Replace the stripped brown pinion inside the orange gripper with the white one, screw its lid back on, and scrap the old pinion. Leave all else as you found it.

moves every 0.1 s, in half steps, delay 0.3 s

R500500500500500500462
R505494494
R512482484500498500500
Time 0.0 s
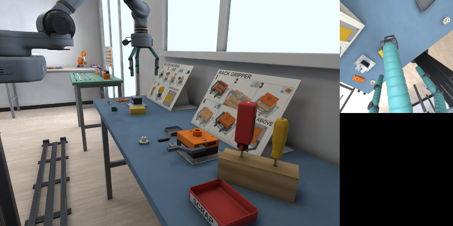C516 R464529521500600500543500410128e429424486

R523468467500496500500
R534454453500494500500
R542450438500494500500
R547450432500492500500
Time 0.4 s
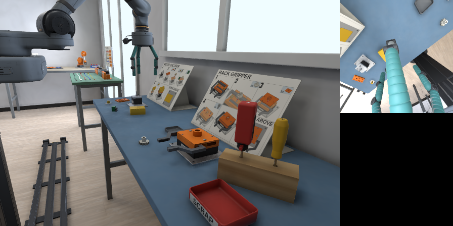C516 R466527519500600500544500410107e429423484

R552456426500492500500
R555464423499492501500
R559476418499492501500
R560486417499490499500
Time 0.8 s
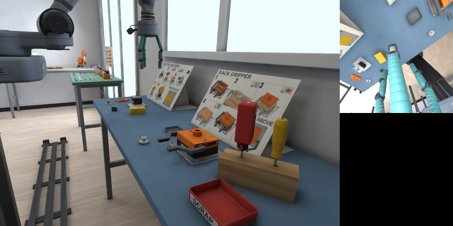C516 R477515503500600501549500413090e431419472

R559494416499490499500
R559498416500492500500
R559500416500492500500
R559502416499490499500
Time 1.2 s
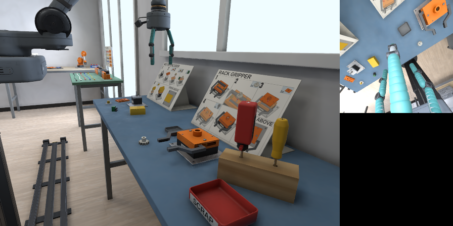C516 R490511485500600500556500417090e438421462

R559502416499490499500
R560500417500492500500
R556500421500492500500
R552502426499492499500
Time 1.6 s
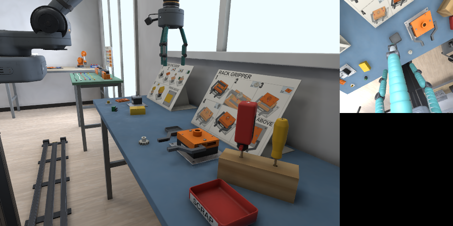C516 R503511466500600500562500421090e447426452

R540500442499494499500
R530500460500496497500
R516500479
hold
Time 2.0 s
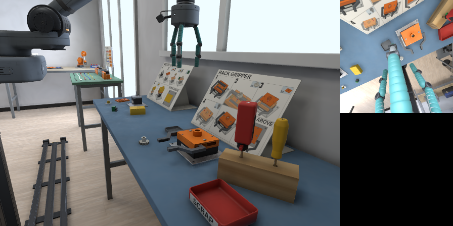C516 R514511450499600500566501425090e456435444

hold
R501500501
hold
hold
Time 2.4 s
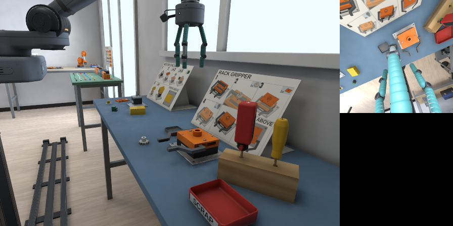C516 R516511447500600500567500425090e457436442

B500497500
B500489500
B500477500
B500466500
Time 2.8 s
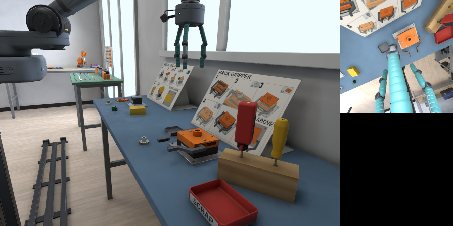C516 R516511447501600500567500425090e457436442

B500456500
B500448500
B500442501
B500437501
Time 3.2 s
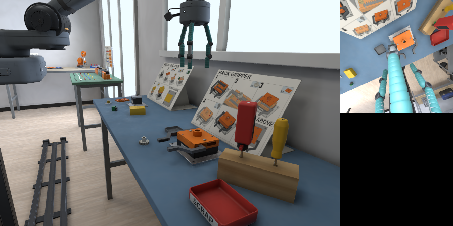C516 R521511438501600500567499425090e461436434

B500436500
B501435500
B501437500
R500500503 B499440500
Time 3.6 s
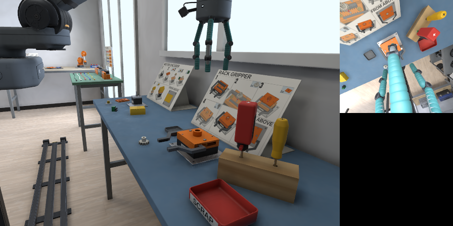C516 R532511414501600500567500425090e471436412

B499446500
B501454500
B501462500
R500502506499498501500 B500472501
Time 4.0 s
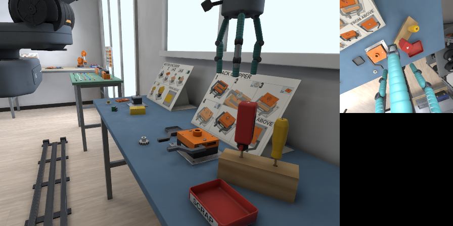C516 R545511386500600500567500425090e486436381

B500483501
hold
hold
hold
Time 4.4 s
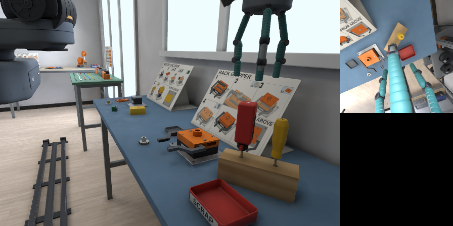C516 R551511375500600500567500426090e492437370

R501500501
hold
hold
hold
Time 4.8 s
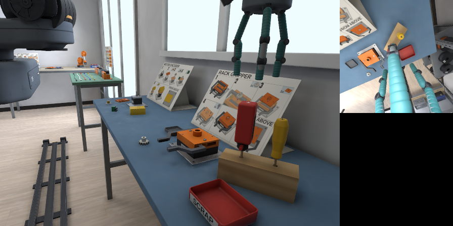C516 R550511376500600500568500426090e492436370

hold
hold
hold
R496516504
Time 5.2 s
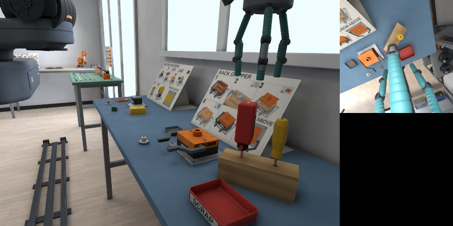C516 R550511375500600500567500426090e492437370

R492536512500498500500
R488556519500496500500
R484568521500496500500
R485568516500496500500
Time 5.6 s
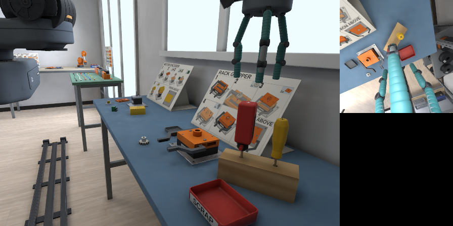C516 R550515376500600500568500426090e491436370

R491564510
R496570507
R498584506501500499500
R496592504
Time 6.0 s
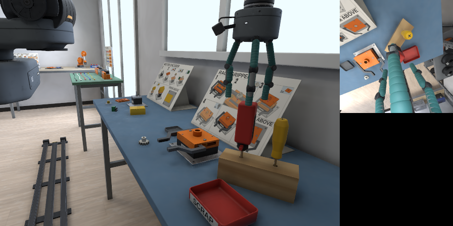C516 R547529380499600499570500428090e492437373

R496588504
R497568503
R499550501
R497540500
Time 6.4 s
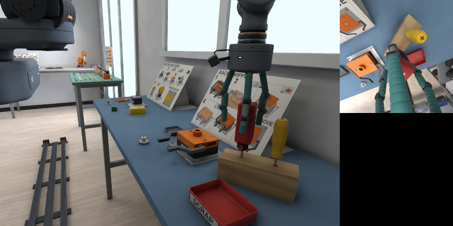C516 R546548381500600500570500428090e496444374

R500532500
R501518501
hold
hold
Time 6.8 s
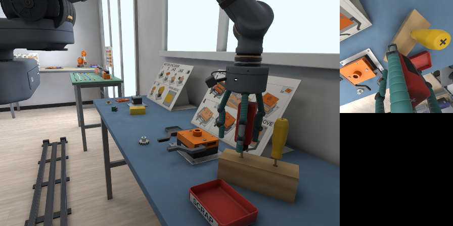C516 R546558381500600500570500428090e499449374

R499498499500500500463
hold
hold
hold
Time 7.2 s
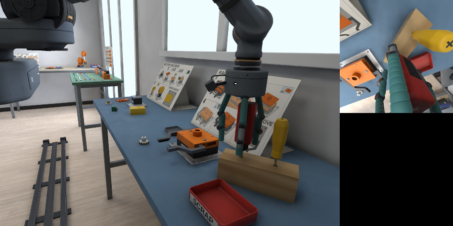C516 R546559381500600500570500428089e499450374

hold
hold
hold
hold
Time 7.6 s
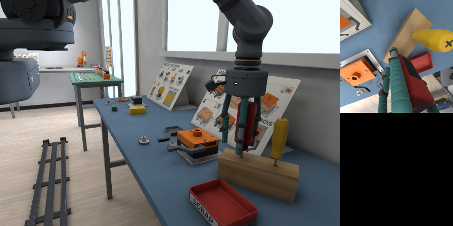C516 R546558381500600500570500428060e499449374

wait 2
R505500497500500500506
R509500492
R514500491
R514500493500500500476
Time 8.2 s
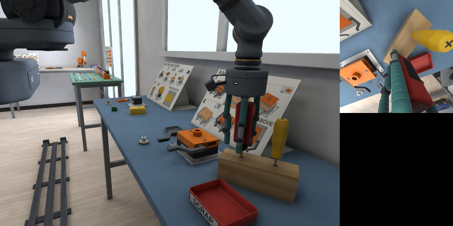C516 R546558381500600500570500428053e499450374

R508500497
R505500497
hold
hold
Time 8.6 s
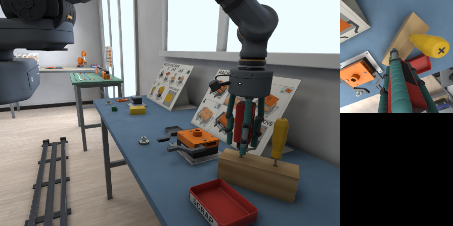C516 R549559380500600500570500428058e500452373

hold
hold
hold
R501498501
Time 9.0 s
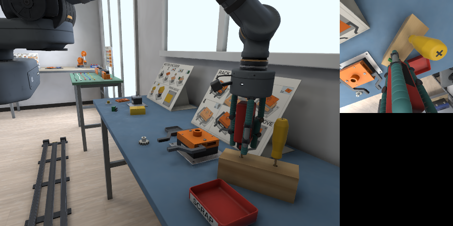C516 R549559379500600500570500428047e500452373

R501484501
R501464501
R500436500
R499418499
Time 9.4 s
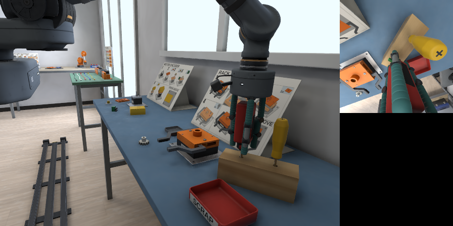C516 R549558379500600500570500428047e500452373

R499412499
R499418499
R500436500
R499458501
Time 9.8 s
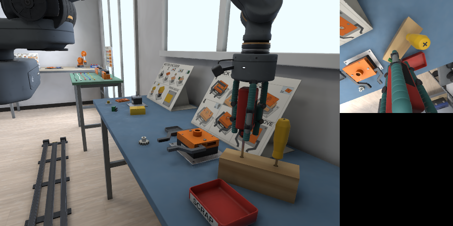C516 R549544379501600500570499428047e496443373

R499478501
hold
hold
hold
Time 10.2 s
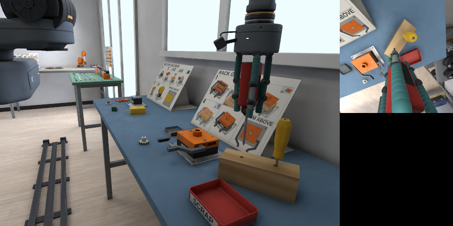C516 R549532379500600500570500428046e493439372

R492498515
R481498534
R467498556499500501500
R456496574500500503500
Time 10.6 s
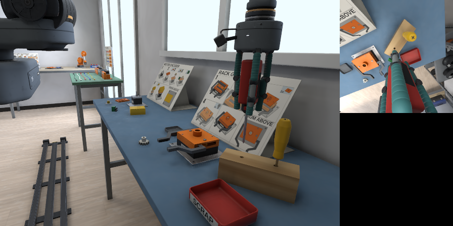C516 R548532380500600500570500428046e493439373

R449496585
R447496587
R448498583
R455502572
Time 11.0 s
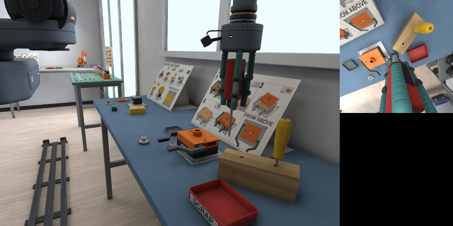C516 R540532395499600500570501428046e488434382

R469512550
R485520526
R494514510
hold
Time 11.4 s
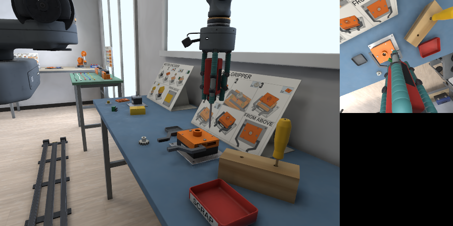C516 R530533411499600500570500428046e483431391

hold
hold
R499512499
R498528496
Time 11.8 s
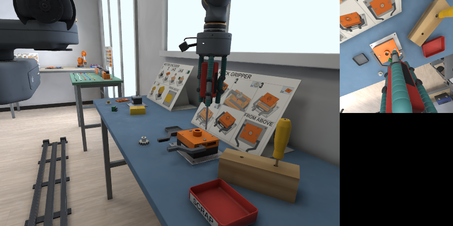C516 R530535412499600500570501428046e484432392

R500534497
R500526500
R497514500
hold
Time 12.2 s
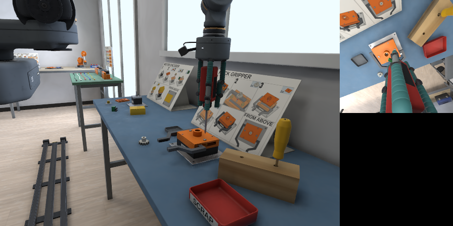C516 R530540412498600500570501428046e485434393

hold
hold
R501498499
R501504499
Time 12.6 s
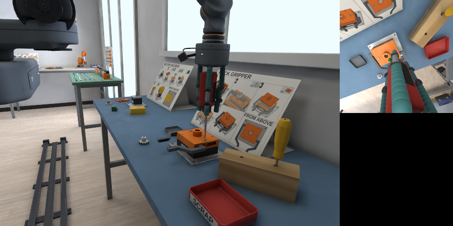C516 R529543412499600500570501428046e486435393

R500510500
R500512500
R499514499
R499514499
hold
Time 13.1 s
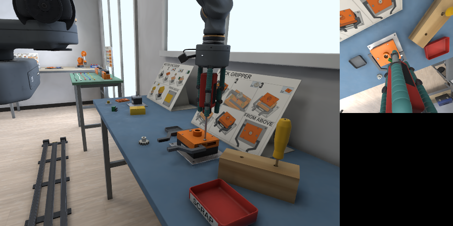C516 R529544412498600500570501428046e487436393

R500512500
hold
R500512500
hold
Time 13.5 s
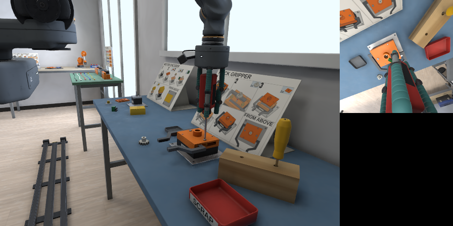C516 R529544412499600501570501428046e487435393

R500512500
hold
hold
hold
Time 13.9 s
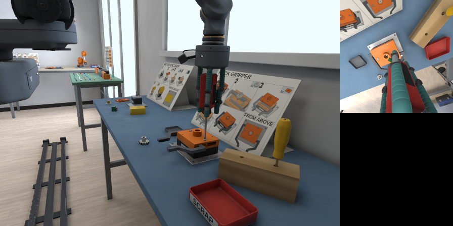C516 R529544412499600500570501428046e487436393

hold
hold
R500512500
hold
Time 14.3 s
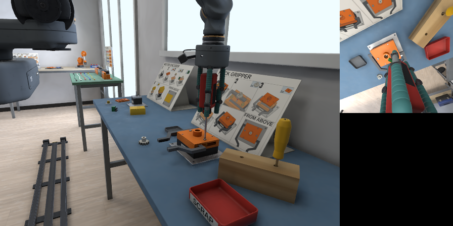C516 R529544412499600500570501428046e487435393

R500512500
hold
R500512500
R500512500
